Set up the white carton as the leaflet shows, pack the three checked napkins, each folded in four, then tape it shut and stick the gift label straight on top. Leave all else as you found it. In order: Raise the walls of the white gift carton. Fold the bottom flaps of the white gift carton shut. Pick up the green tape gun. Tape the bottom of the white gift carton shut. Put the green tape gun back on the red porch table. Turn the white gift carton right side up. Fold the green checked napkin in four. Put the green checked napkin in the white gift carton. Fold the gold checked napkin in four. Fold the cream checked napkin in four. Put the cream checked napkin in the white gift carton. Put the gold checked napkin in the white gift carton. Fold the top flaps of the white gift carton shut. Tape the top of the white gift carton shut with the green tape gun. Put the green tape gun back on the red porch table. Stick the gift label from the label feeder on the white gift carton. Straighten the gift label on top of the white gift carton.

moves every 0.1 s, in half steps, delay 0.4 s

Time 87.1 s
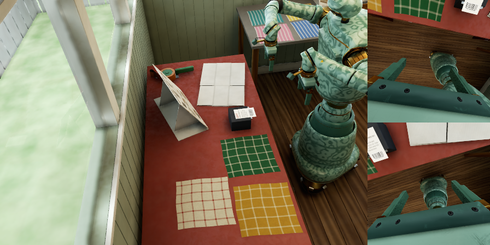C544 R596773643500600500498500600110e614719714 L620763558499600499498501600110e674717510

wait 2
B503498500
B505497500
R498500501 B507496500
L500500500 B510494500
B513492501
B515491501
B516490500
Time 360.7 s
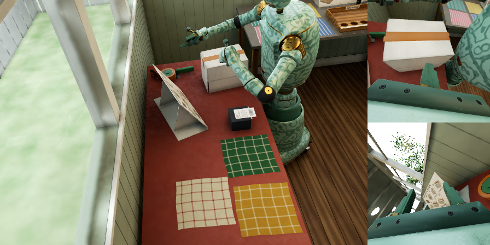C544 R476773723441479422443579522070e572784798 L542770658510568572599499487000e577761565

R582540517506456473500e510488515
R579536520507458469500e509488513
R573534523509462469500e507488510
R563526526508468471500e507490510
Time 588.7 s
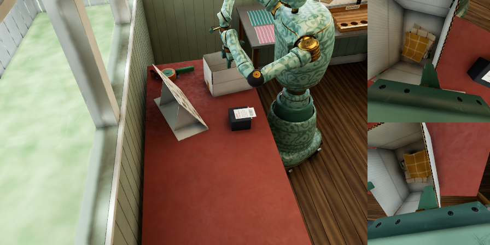C544 R542783706502599488478512597000e570705775 L540784663497599512522513403000e569758596

R557496481506500502506 L446494516494500500504e487494553
R557494481506500502500 L445494518494500500500e487488554
R555496482506500500503 L447496518494500500503e491476547
R552500484504500499500 L448498516
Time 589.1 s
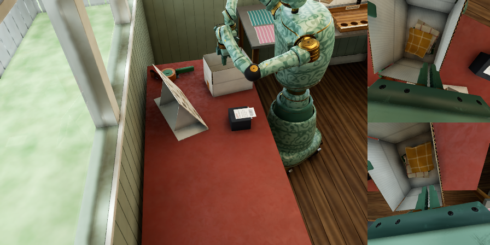C544 R550780703501600491478509597006e572699772 L532780666498600510522510403008e566753601

R552502486504498501500 L448502514496500501503
R551504488504498501500 L449504512495500503500
R553504488504500499505 L449504512495500503500
R554504486504500499500 L448504514
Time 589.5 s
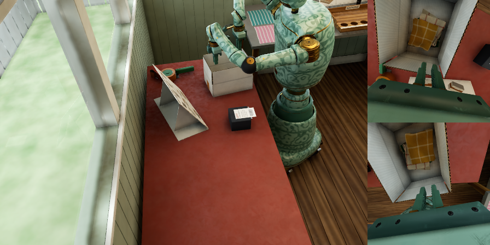C544 R562779698500600496478504598015e574693766 L520779670500600505522505403014e564749613

R547506486 L453508514498500501500
R527516491502500501500 L473518509
R509526498 L493526504497500503503
R499532498 L500532500
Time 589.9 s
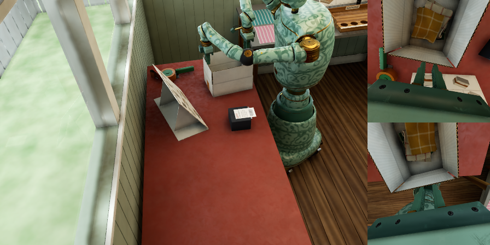C544 R574780696500600499478500598020e576688760 L508780673500600501522501403017e563745627

R497532497 L501532502
R499530498 L501532502
R501528498 L503528503
R500518500 L502516501
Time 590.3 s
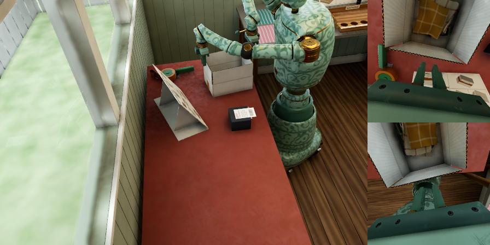C544 R578784694499600501478499597020e575687753 L504784674500600499522499403020e564743638

R500504500
L502500501
hold
hold
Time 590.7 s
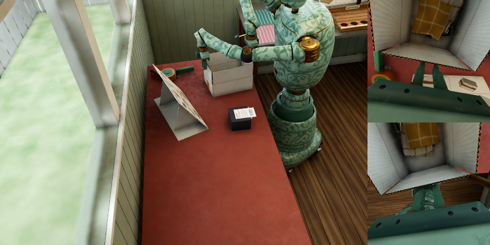C544 R578791694500600501478499597020e572690750 L504791675500600499522499403020e564748637

R498500499 L503498503502500501500
R496500499498500499500 L509498507
R495500496 L510500509
R494500498 L510502507501500498500
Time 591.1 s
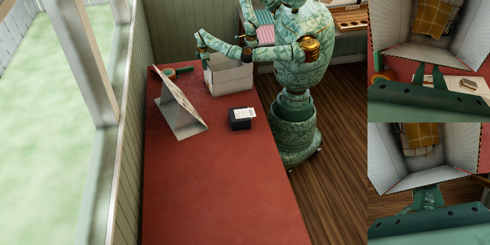C544 R578791694499600501478499597020e572690750 L504791675500600499522499403020e564748636

R492502498 L511500505
R490502497 L512500503
R490500497 L512502501
R490500497 L512502501
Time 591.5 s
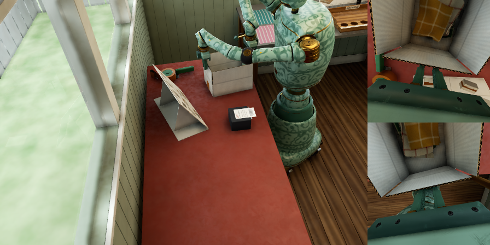C544 R577791693500600500478500597020e571691750 L505791676499600500522500403020e564749635

R488502497 L513502504
R488502497 L513502504
R488502497 L512502503
R490502499 L513502504
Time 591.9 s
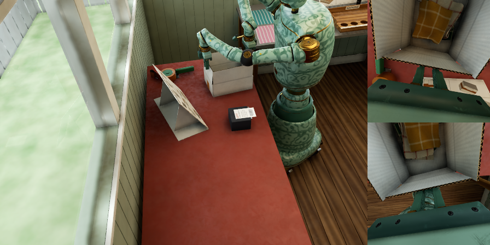C544 R575792693500600500478500597020e570692750 L507792677500600500523500403020e564751634

R490504499 L513504504
R488504497 L513506504
R487504496 L513506504
R488506499 L512506501
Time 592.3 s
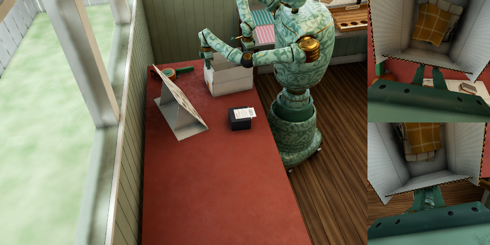C544 R572792692500600500478500597020e569693750 L510792677499600500523501403020e564753632

R488506499 L512506503
R488506497 L513506504
R488506497 L513506504
R490506497 L512508503
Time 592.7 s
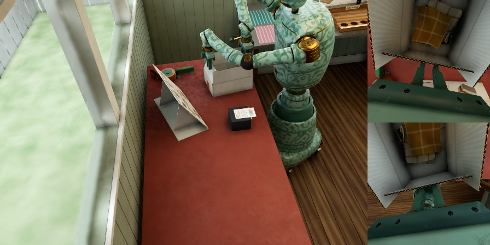C544 R570793692500600500478500597020e568694750 L512793678499600500523500403020e564755630

R490508497 L512510503
R490508497 L512510503
R490508499 L510510501
R490508499 L510508503
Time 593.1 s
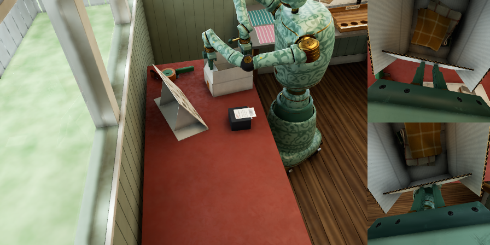C544 R568795691500600500477500597020e567696750 L514794678499600500523501403020e564756628

R490508497 L512508503
R492508498 L512510503
R492510498 L510510503
R492512500 L508512502
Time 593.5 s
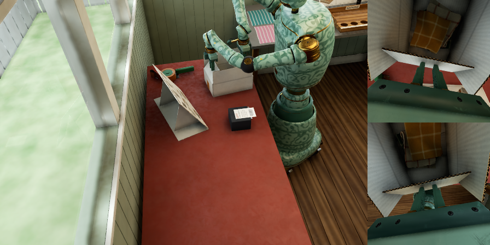C544 R566796691500600500478500597020e566697749 L516796678499600500522500403020e565758627

R494512500 L508512502
R494512498 L506514502
R494512498 L506514502
R494512500 L506512502
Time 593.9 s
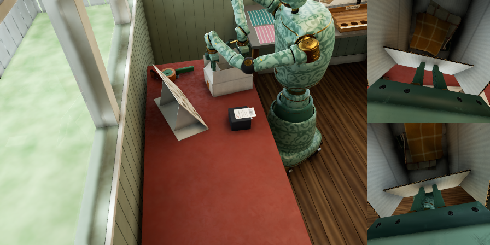C544 R565798690500600500478500597020e565699749 L518798679499600500522501403020e565759626

R496512501 L506512502
hold
hold
hold
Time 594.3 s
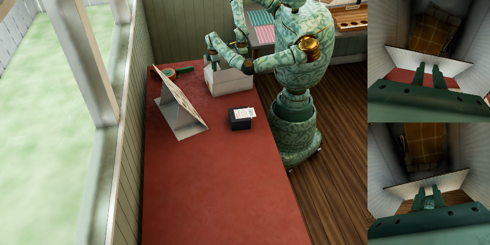C544 R563800690500600500478500597020e564700748 L519800679500600501522501403020e565761626

R500504500 L501504498
R500508500 L502508499
R498512501 L502512499
R498514501 L502512499
R498514501 L501514498
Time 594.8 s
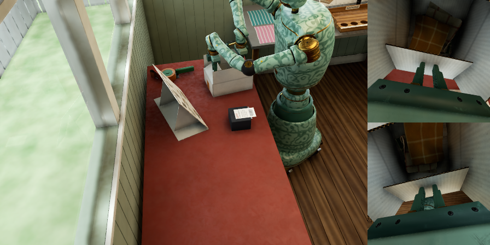C544 R563801690500600499478500597020e564701748 L520801680500600501522501403020e566762625

R498514499502502499500 L501514498
R498514499 L502514501498500499500
R500514500 L502514501
R500514500 L502514501
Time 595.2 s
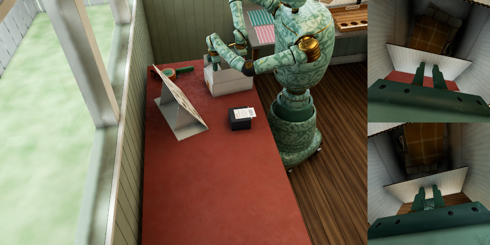C544 R562802690500600499478500597020e563702747 L520802680500600501522501403020e566763625

R500514500 L502514499
R500514500 L501514498
R499514502 L501514498
R499514502 L501514498
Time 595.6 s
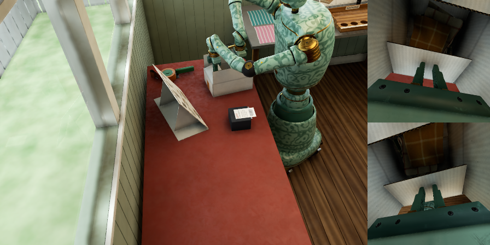C544 R561805690500600500479500598020e562704746 L521805680500600500522500402020e566764625

R499514502 L502514501
R502514501 L502514501
R502514501 L501514498
R502514501 L501514498
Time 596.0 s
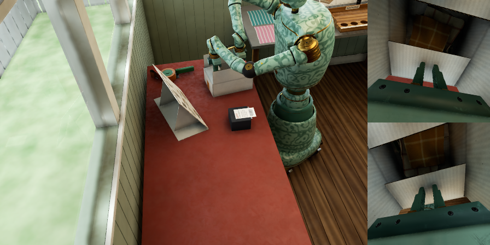C544 R561807689500600500479500598020e561705745 L521807680500600500522500402020e567766625

R504514501 L501514498
R504514501 L500516500
R504514501 L500516500
R504514501 L498514499
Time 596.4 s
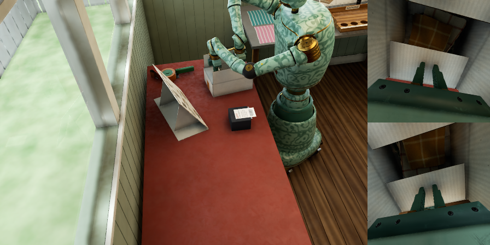C544 R561810689500600500478500598020e560707744 L521810680500600500522500402020e567767625

R506514502 L496514499
R506514502 L496516499
R508514502 L496516499
R508514502 L496514499
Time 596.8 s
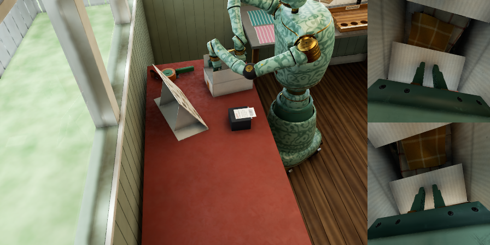C544 R561812689500600500478500598020e560709744 L521812680500600500522500402020e568768626

R508514502 L494512498
R506510502e495512505 L496510499
hold
hold
